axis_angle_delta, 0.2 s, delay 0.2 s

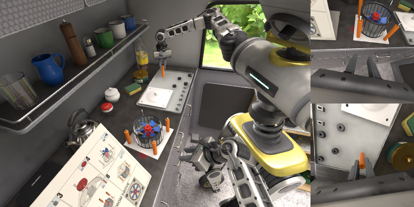R 243 -638 960, 0 0 -100, 100 -3 0, 16. L 306 -3 930, 48 -51 -71, -73 -68 0, 30. Base. Camera 441 306 1491, -10 -74 -66, -98 20 -8

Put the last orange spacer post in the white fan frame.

right position: 4.4 8.2 2.2; rotation: 0.89 0.44 -0.09 0.2; gripper: 0.0
left position: 0.0 0.0 0.0
base: 0.0 0.0 0.0
